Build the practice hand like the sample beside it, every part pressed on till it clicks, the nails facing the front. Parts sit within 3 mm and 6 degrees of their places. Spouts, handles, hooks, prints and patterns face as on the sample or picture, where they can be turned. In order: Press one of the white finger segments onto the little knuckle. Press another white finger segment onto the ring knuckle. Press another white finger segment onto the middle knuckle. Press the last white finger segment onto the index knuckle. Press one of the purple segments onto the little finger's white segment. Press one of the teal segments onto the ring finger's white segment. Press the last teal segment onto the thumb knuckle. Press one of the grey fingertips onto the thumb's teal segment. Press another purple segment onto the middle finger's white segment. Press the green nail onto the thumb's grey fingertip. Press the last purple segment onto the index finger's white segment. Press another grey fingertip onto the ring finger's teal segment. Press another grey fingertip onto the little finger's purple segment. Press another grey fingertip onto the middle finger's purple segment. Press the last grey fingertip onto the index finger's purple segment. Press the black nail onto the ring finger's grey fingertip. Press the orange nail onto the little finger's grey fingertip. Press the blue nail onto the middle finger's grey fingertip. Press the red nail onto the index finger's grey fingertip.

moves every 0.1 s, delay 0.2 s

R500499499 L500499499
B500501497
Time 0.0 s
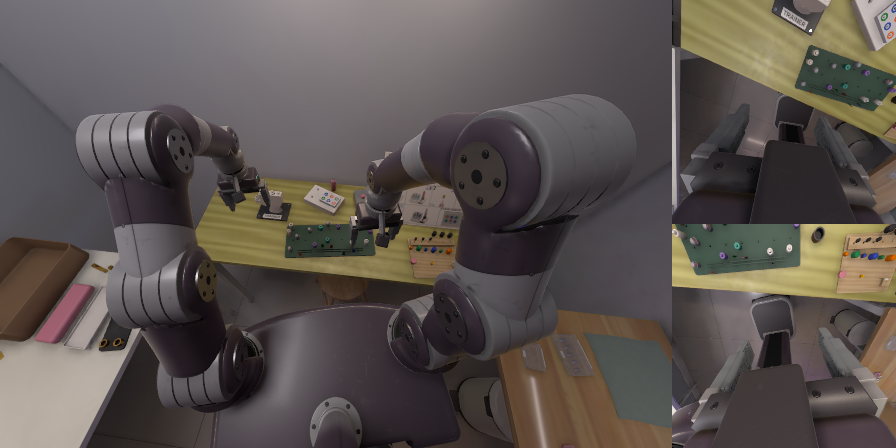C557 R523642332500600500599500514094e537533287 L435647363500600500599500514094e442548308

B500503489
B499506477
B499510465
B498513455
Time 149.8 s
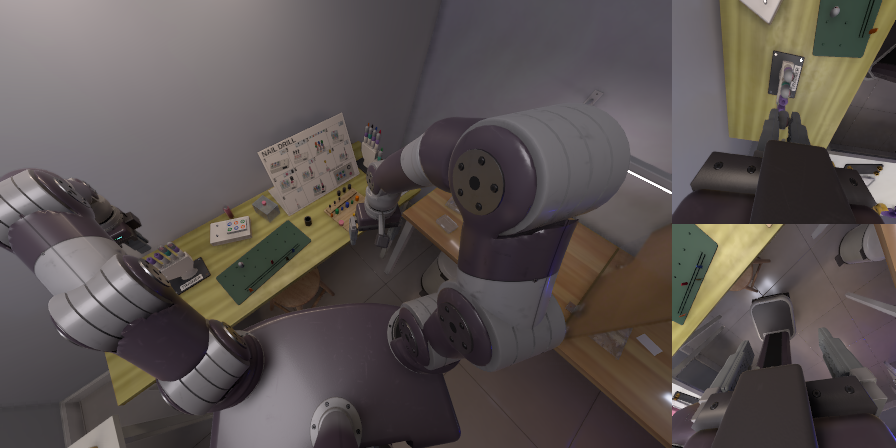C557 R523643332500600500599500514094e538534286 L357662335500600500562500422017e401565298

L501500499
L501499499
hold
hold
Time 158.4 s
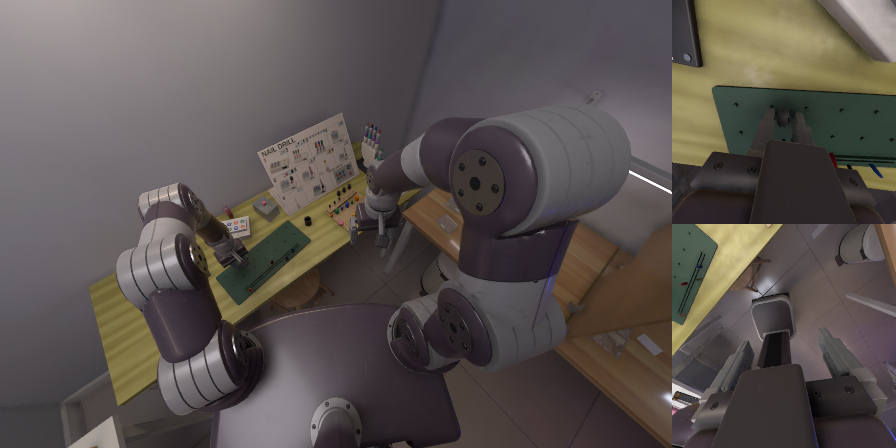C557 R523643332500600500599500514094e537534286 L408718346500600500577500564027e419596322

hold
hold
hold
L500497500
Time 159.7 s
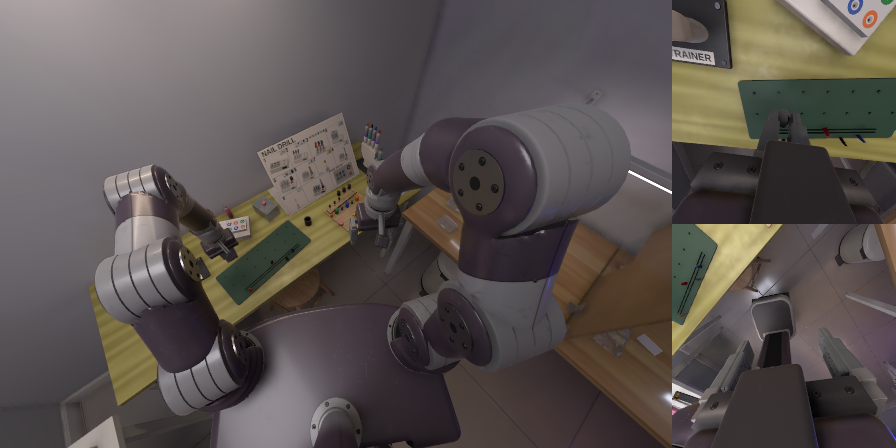C557 R523643332500600500599500514094e537534286 L403694344500600501586500551017e417574314

L452458487499540500500
L451458486499540501500
L451458486500540501500
L451457487500540501500
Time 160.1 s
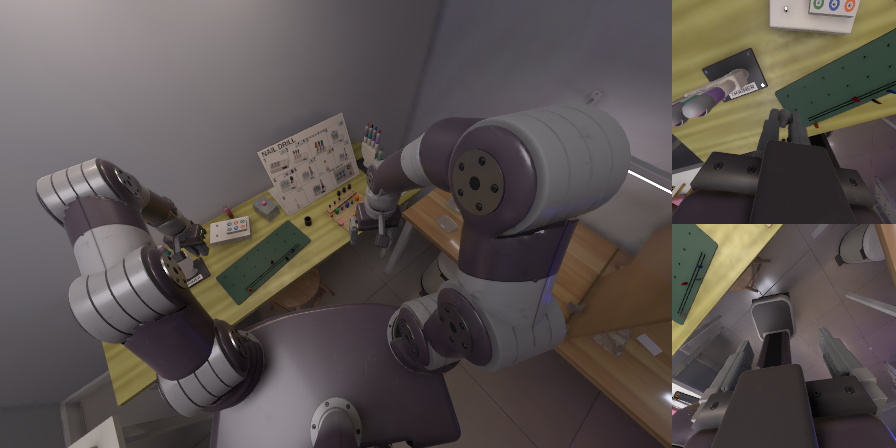C557 R523643332500600500599500514094e537534286 L384677340501600500600499499017e410565304

L453460487499538501500
L458464488499535501500
L466474490500529500500
L473485492500523500500
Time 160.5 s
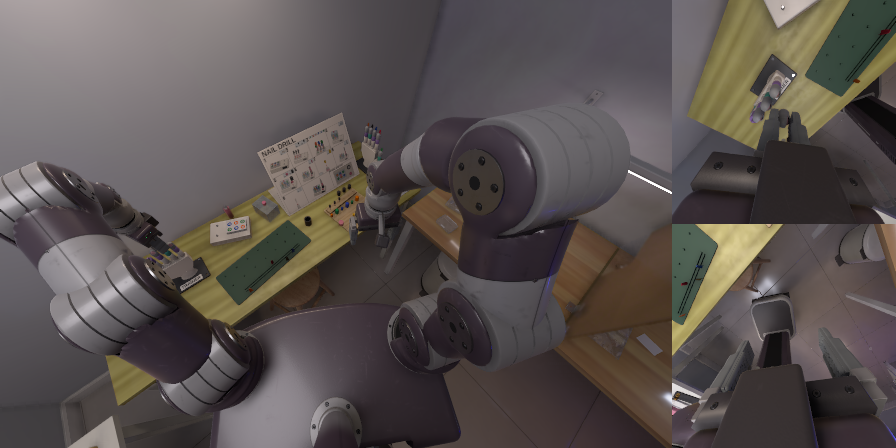C557 R523643333500600500599500514094e537534287 L364660334500600500584500445017e404560297

L483500494500515501500
L491512496500508501500
L497518498500504500500
L499518499
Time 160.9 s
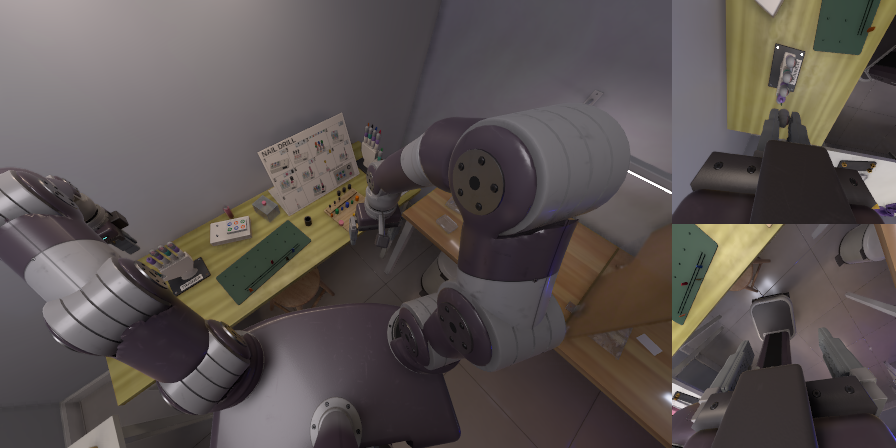C557 R523643333500600500599500514094e538534286 L353657331500600500563500422017e400563296

L501514499
L501507499
hold
hold
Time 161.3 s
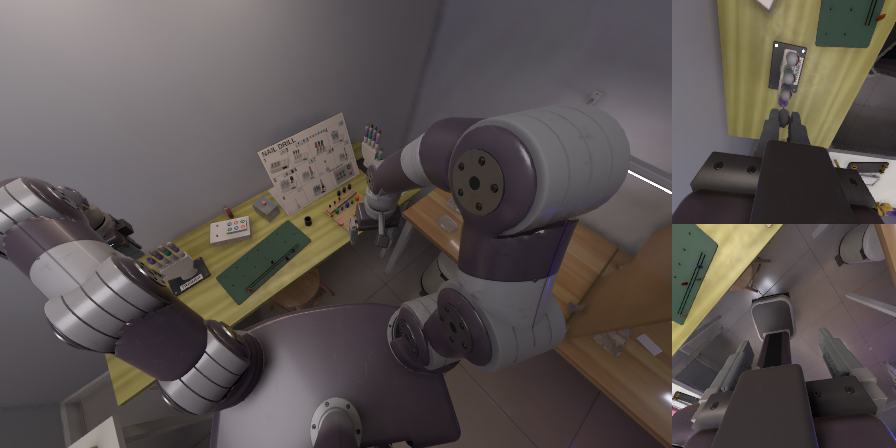C557 R523643332500600500599500514094e538534286 L353663331501600500562500421017e398567297

hold
hold
hold
hold
L502499499
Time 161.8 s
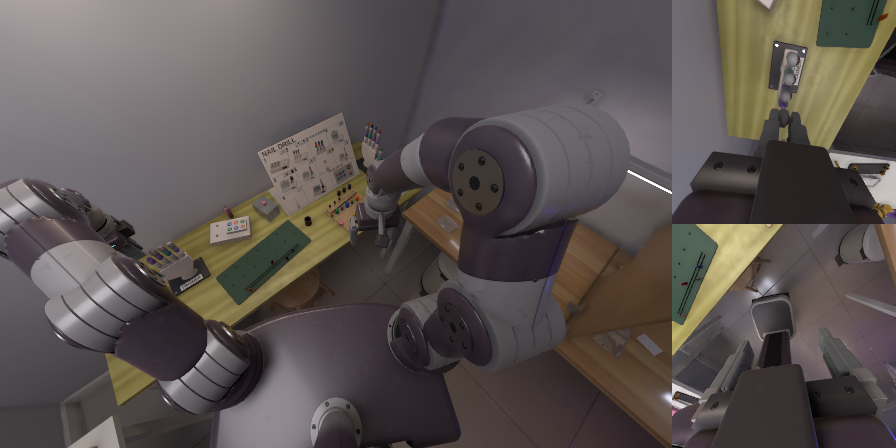C557 R523643332500600500599500514094e537534286 L353664331500600500562500422017e398567297

hold
L502498499
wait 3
L501501499
L501504499500500501500
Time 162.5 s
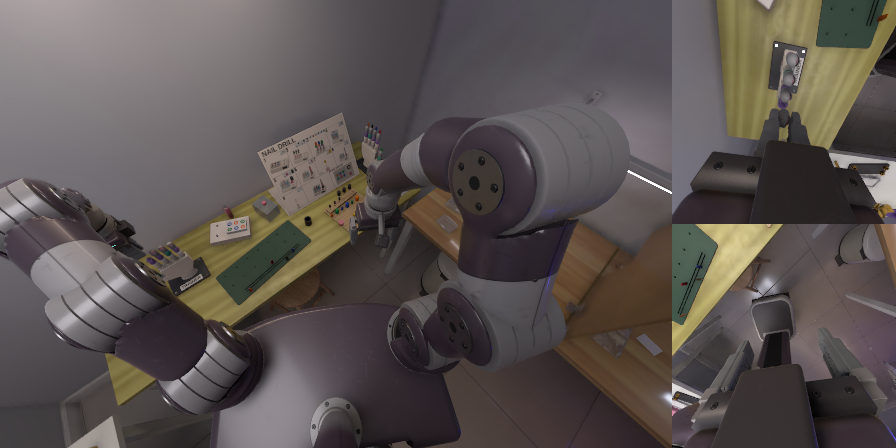C557 R523643332500600500599500514094e537534286 L353664331500600500562500422017e398567297

L501509499
L502513499
L501513499
L501511499
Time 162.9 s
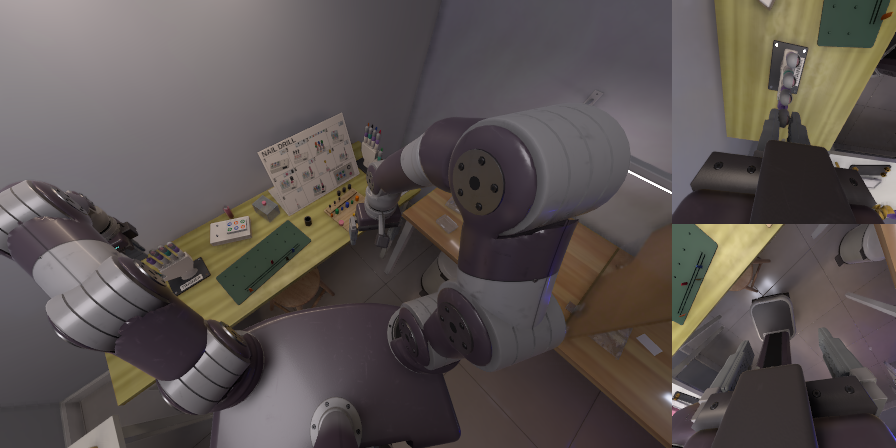C557 R523643332500600500599500514094e537534286 L353668331500600500562500422017e397569298

L501510499
L502511499
L503514498
L503517498
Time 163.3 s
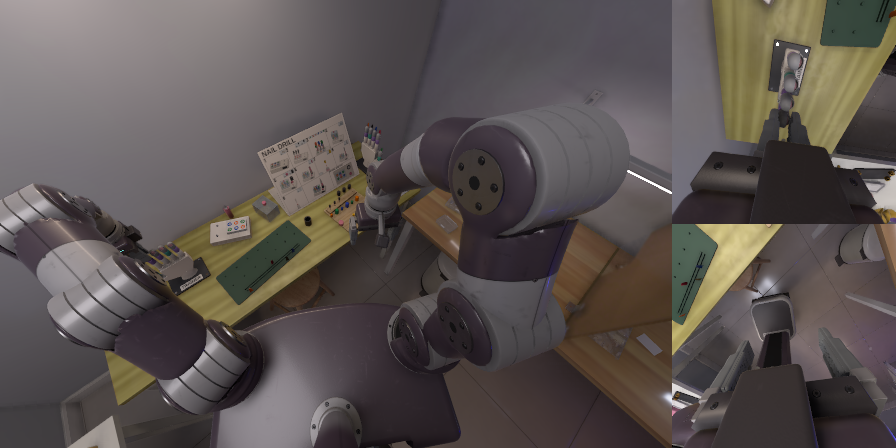C557 R523643333500600500599500514094e537534287 L352670332499600501562501422017e395571299

L503519498
L503517498
hold
hold
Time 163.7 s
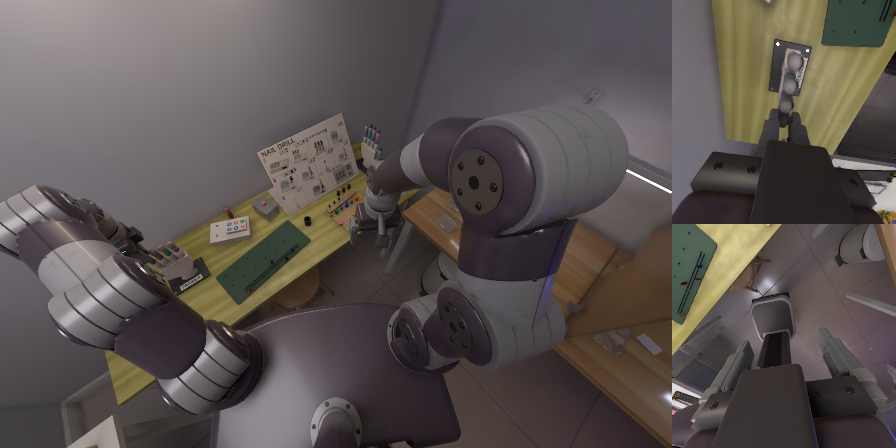C557 R522643333500600500599500514094e536534287 L351672332498600501562502422017e395572299

hold
L503511499
L503506499
L502502499
L502499499500500498510
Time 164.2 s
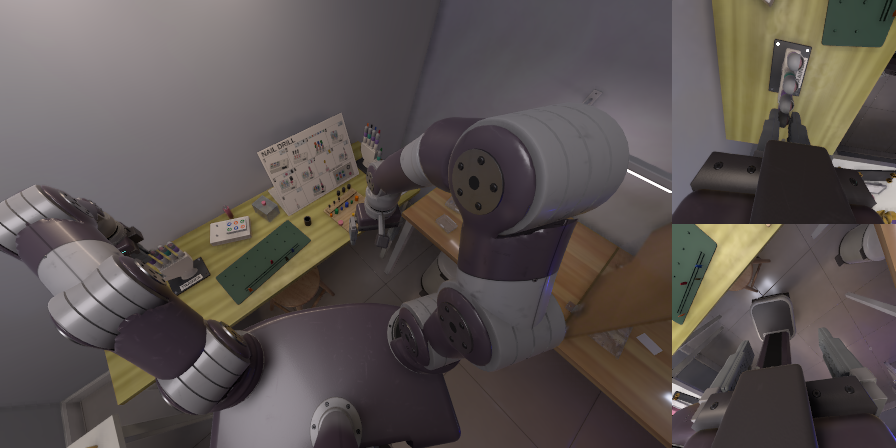C557 R523643333500600500599500514094e537534287 L352671332498600500562501422017e396571299

L502498499500500499500
hold
hold
L501498500
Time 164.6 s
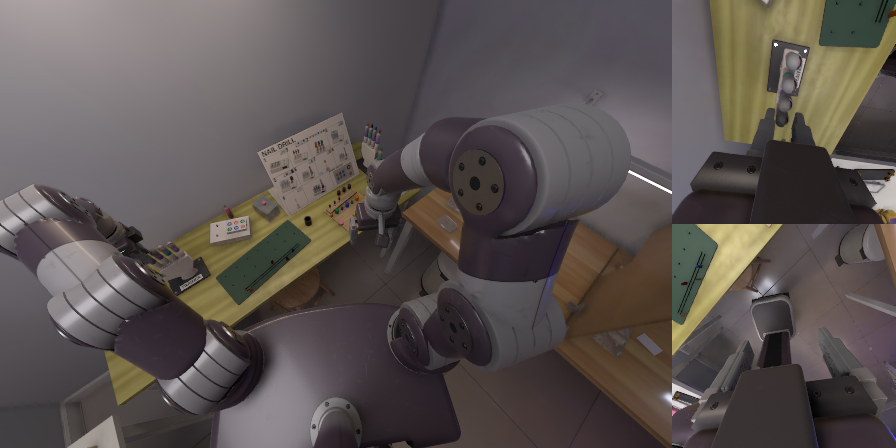C557 R523642333500600500599500514094e537534287 L352671331500600500562500422027e396571298

hold
L502497498
L502495499
L501491499
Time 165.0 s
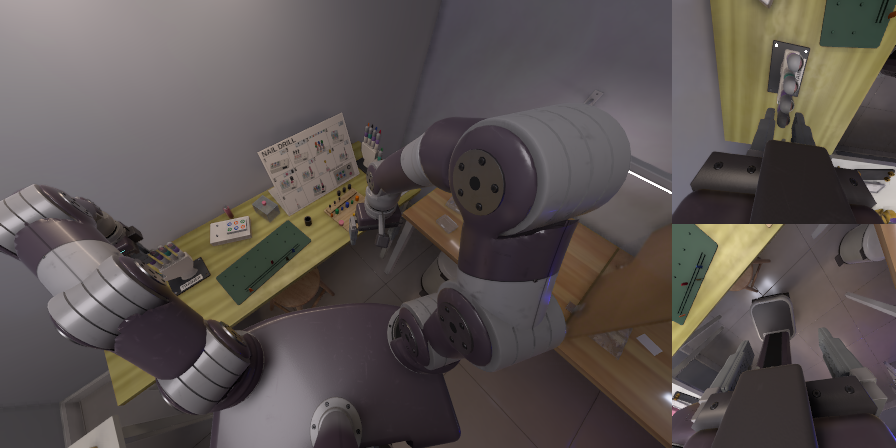C557 R523643332500600500599500514094e538534286 L353671331500600500562500422027e396571298

L502483500
L505477500
L513479501
L521486503500501500486
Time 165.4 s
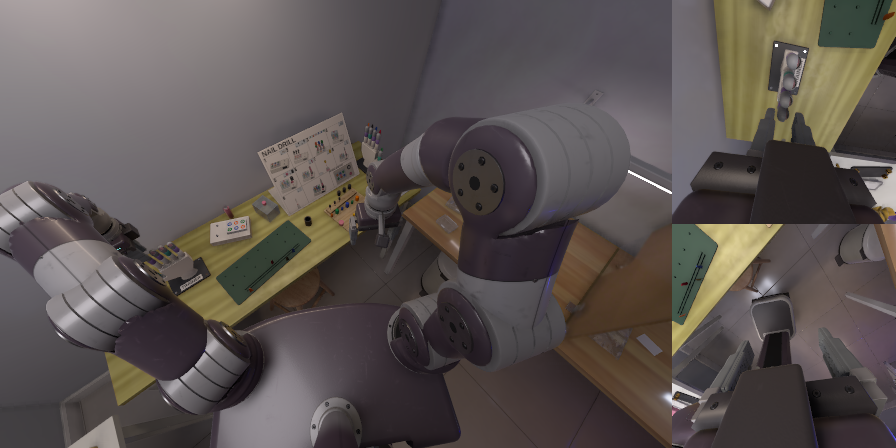C557 R523643332500600500599500514094e538534286 L353665332500600500562500422027e398567297

L533498506500502500500
L544509508500503500500
L554517510500503500500
L560520511500504499500
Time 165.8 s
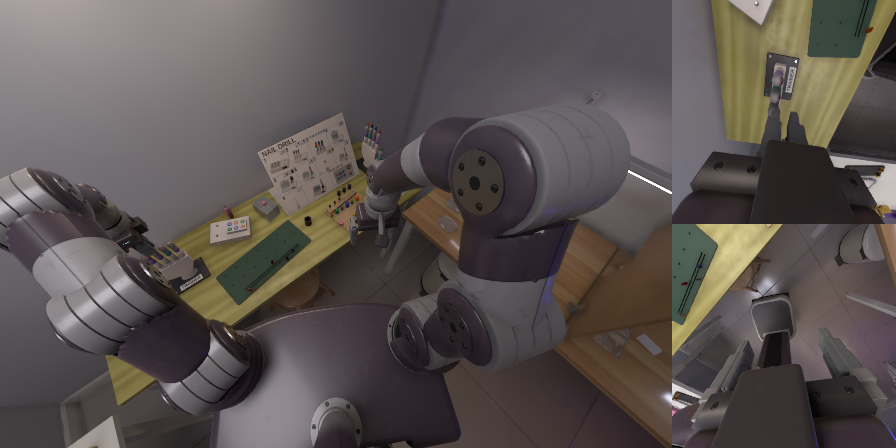C557 R523643333500600500599500514094e537534287 L366664334499600500560501420013e405562298

L563521512500504499500
L563522512500504500500
L564522511500504500500
L563522511500504499500
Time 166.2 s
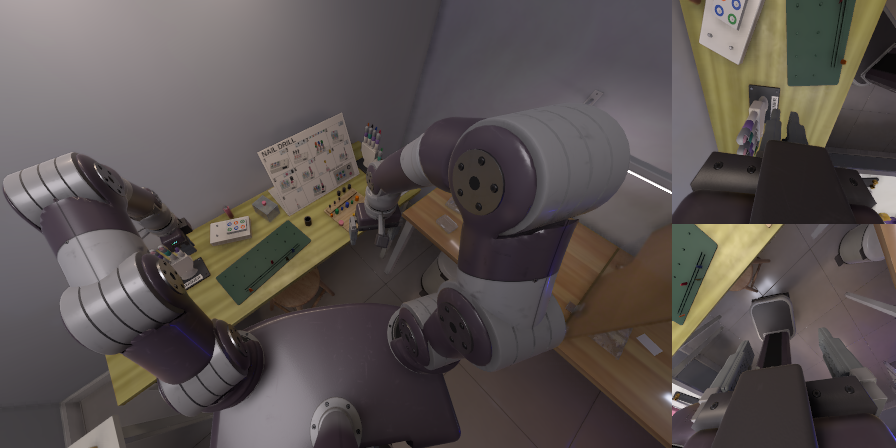C557 R523643332500600500599500514094e537534286 L392673340499600500555500417013e417561305

L564522512500504499500
L563522513501503499500
L563523512501503499500
L563523512501504499500
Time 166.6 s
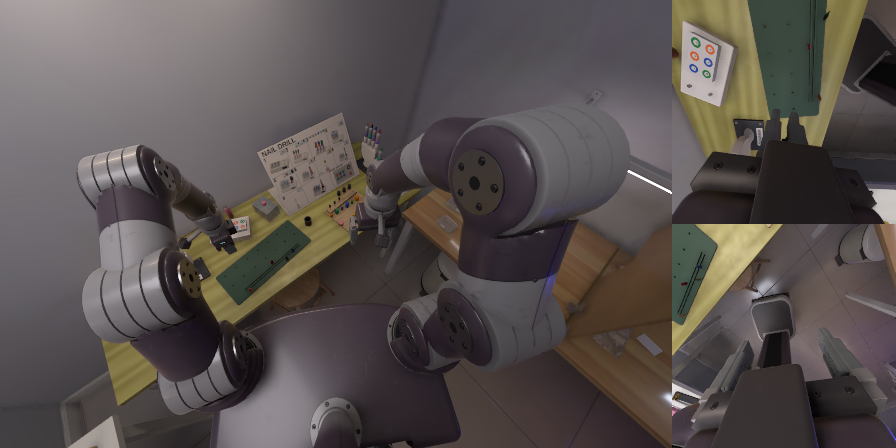C557 R523643332500600500599500514094e537534286 L419683345499600500551500414013e431565313

L560523511500504499500
L554523511500503499500
L541526508501502499500
L528529505501502499500
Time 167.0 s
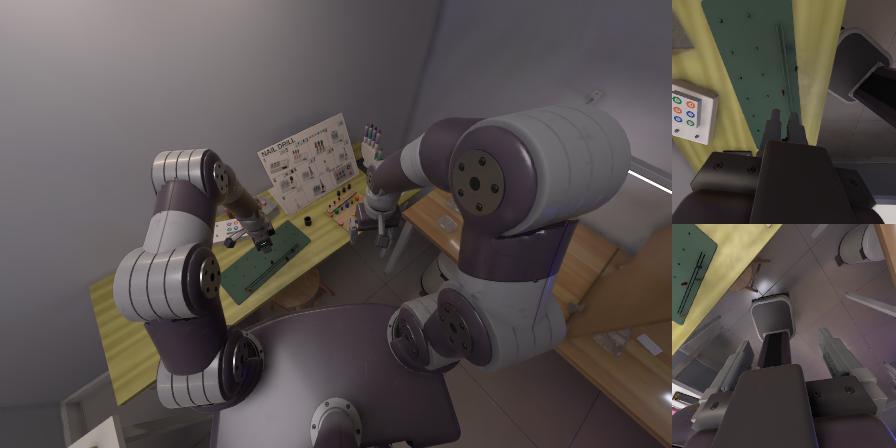C557 R523643332500600500599500514094e537534286 L444693350499600499546500411013e446573320

L515529503
L506527501
L502519500
L500510499
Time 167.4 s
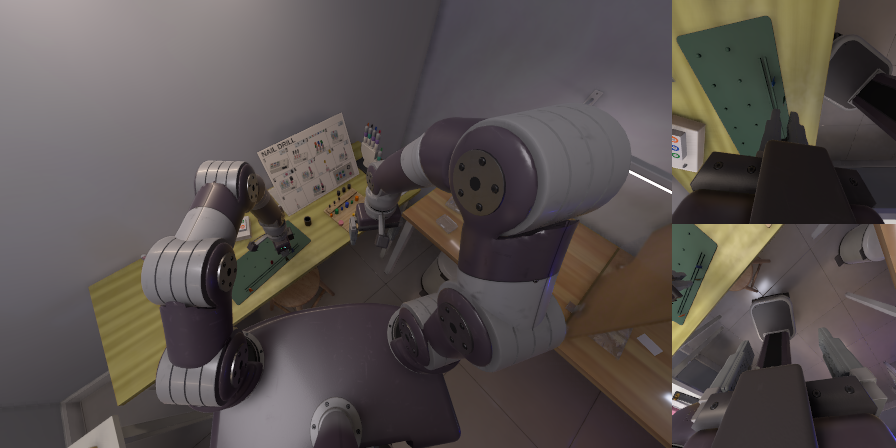C557 R523643332500600500599500514094e537534286 L452706352499600500545500410013e451584325

hold
L500501499
hold
hold
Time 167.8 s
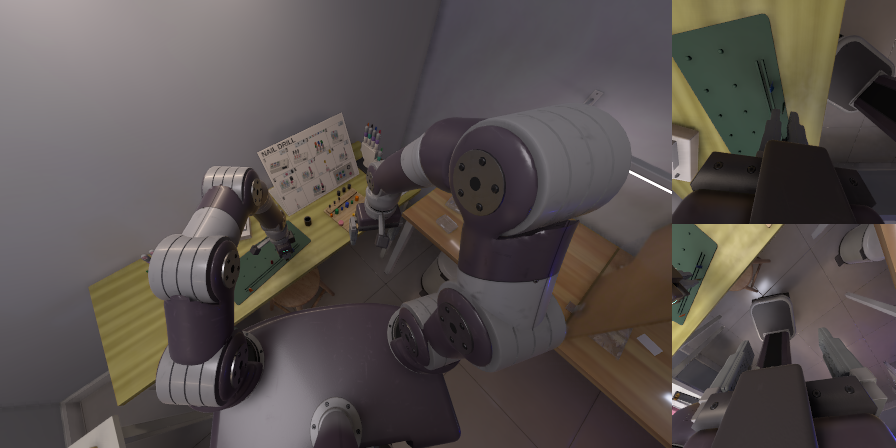C557 R523643332500600500599500514094e537534286 L452708352500600500545500410013e452587326

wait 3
L499499499
hold
L499500499
hold
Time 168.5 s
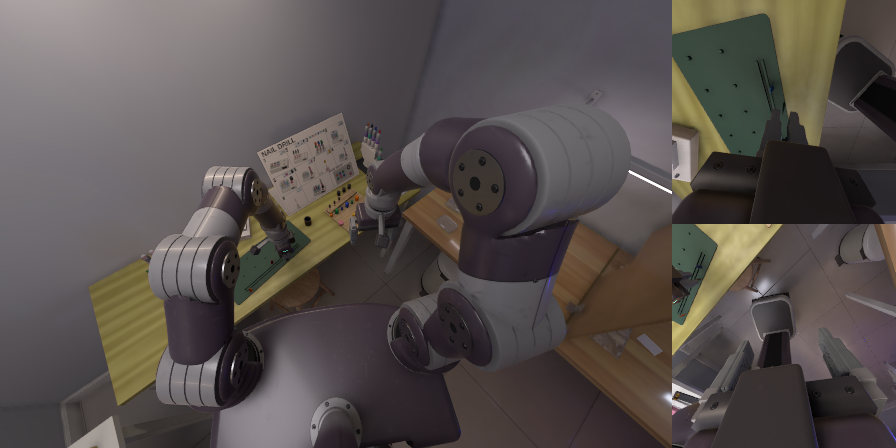C557 R523643332500600500599500514094e537534286 L452709352500600500545500410013e451587326

hold
L500502500
L500505500
L501511499500501500500
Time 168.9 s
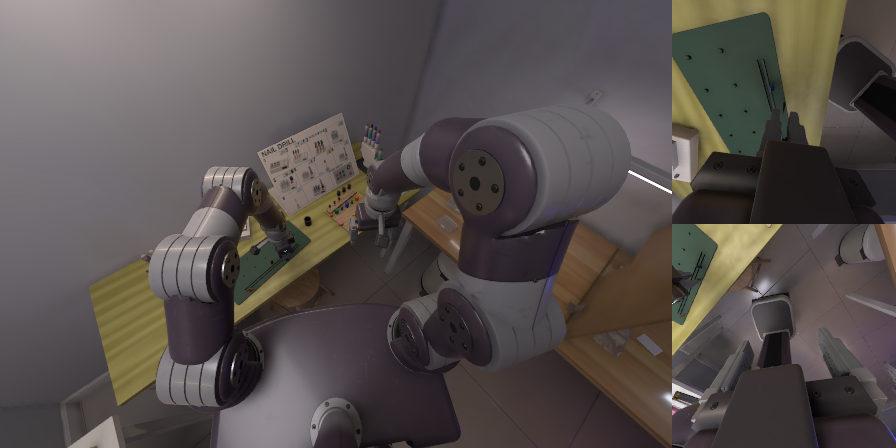C557 R523643332500600500599500514094e537534286 L452710352500600500545500410013e451587326

L501515499
L501513499
L500508499
hold
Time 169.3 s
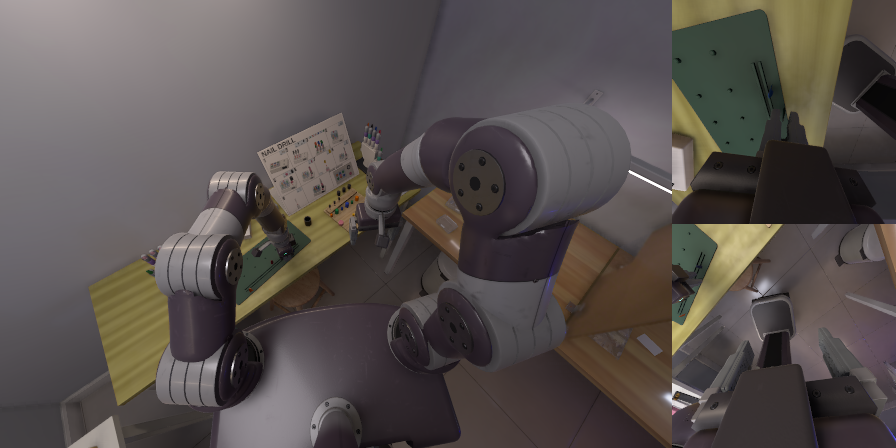C557 R523643332500600500599500514094e537534286 L452715352500600500544500410013e452592327

L500501499500500500487
hold
hold
hold
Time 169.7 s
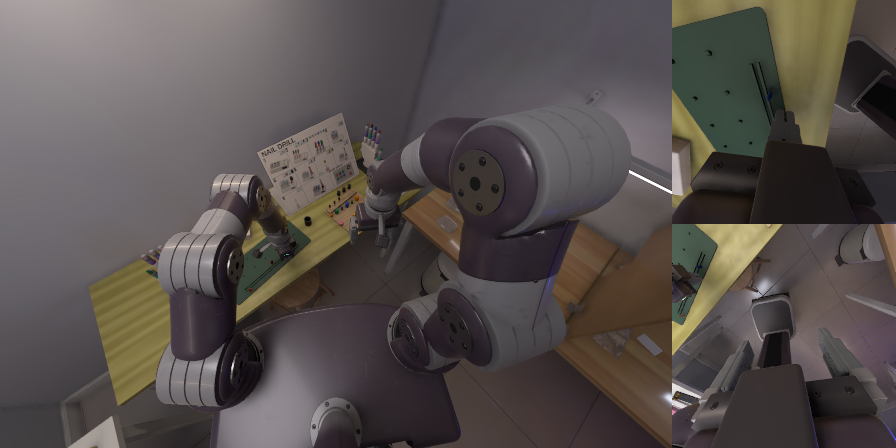C557 R523643332500600500599500514094e537534286 L452716352500600499544500410001e452593328

L500499500
L500496500
L499492499
L498483498501498500500
L495474498501494500500
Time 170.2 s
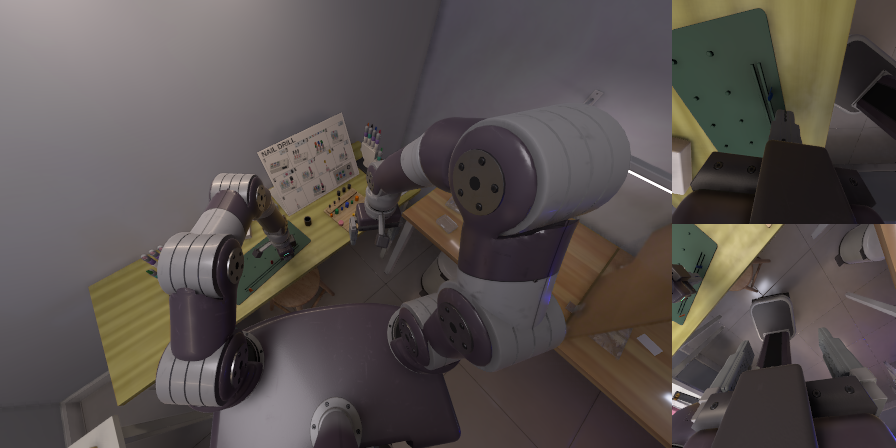C557 R523643332500600500599500514094e537534286 L452714352500600500544500410001e451592327

L487470497500486500500
L479471496499478500500
L471474495500470500500
L465477494500463500500
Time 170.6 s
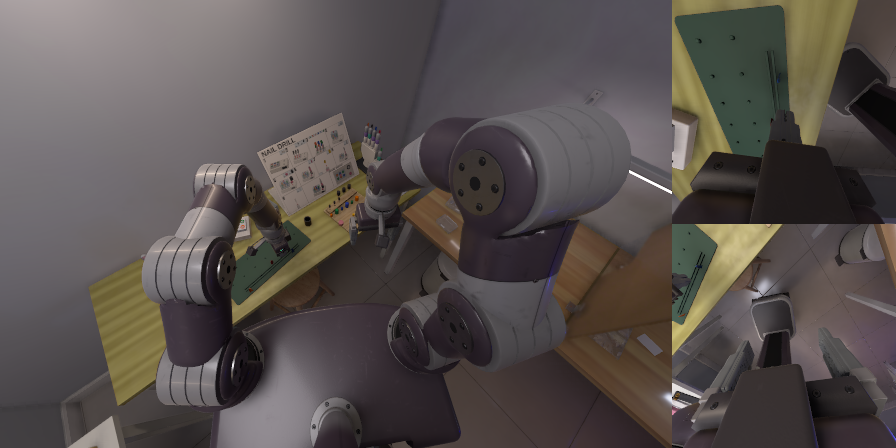C557 R523643332500600500599500514094e537534286 L447703351500600500561500420001e447581324

L462478492500459500500
L461478492500458500500
L460478492500457500500
L460479492500457500500
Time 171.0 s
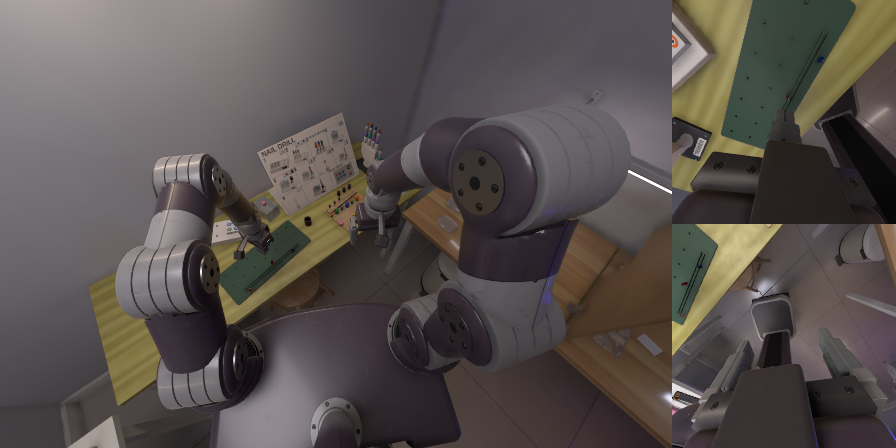C557 R523643332500600500599500514094e537534286 L431693349500600501594500467001e437573319

L460479493500456501500
L460478493500457501500
L460478493500457501500
L460478492500457500500
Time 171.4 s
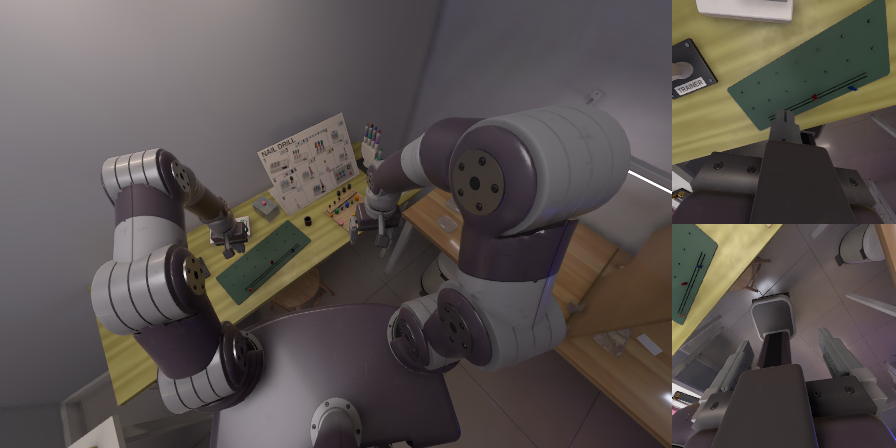C557 R523643332500600500599500514094e537534286 L414684346500600501595500530001e427566312

L460478493500457500500
L459478493501457500500
L460478493501457501500
L460478492500457500500
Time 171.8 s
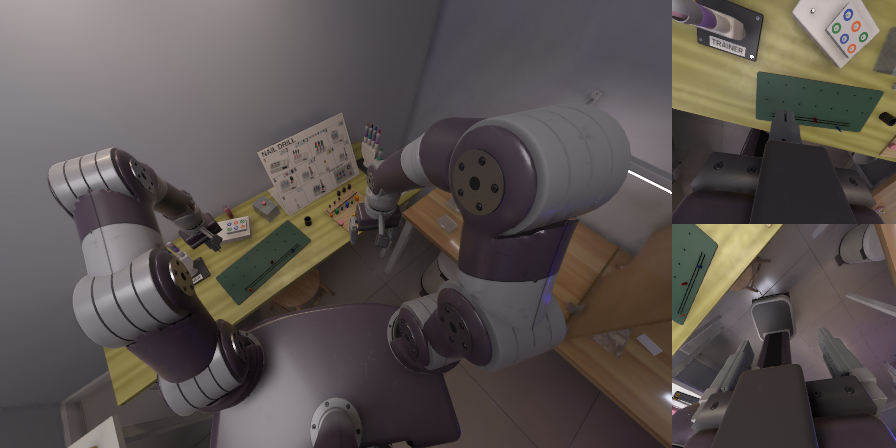C557 R523643332500600500599500514094e537534286 L397675343499600502558499581001e419562306

L460478493501457500500
L461479493501458500500
L462479493501459500500
L464480493501460500500
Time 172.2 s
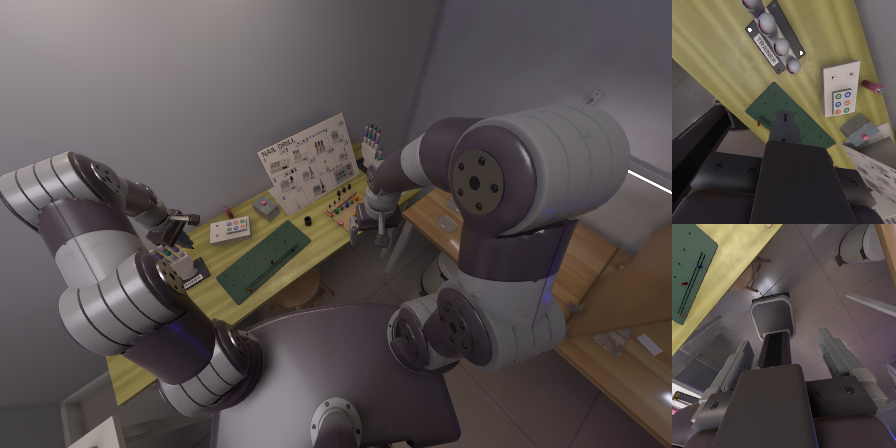C557 R523643332500600500599500514094e537534286 L379666340499600503498497600001e412560301

L468482493501465500500
L474487494500472500500
L482494496500480501500
L490502498500487501500
